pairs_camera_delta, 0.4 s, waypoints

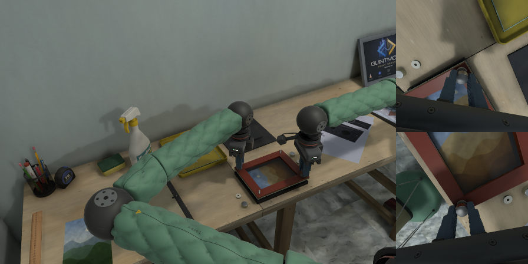R 362 130 1081, 9 80 60, -11 -59 80, 20. L 151 110 1136, 9 80 60, 35 -59 73, 20. Camera 844, -9 -80 -60

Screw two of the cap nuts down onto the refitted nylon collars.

R: position x=+1 y=+5 z=+4 rotation rx=+0.1 ry=+0.0 rz=+0.3 grip=-20 | L: position x=+1 y=+3 z=+3 rotation rx=+0.0 ry=+0.1 rz=+0.0 grip=-19
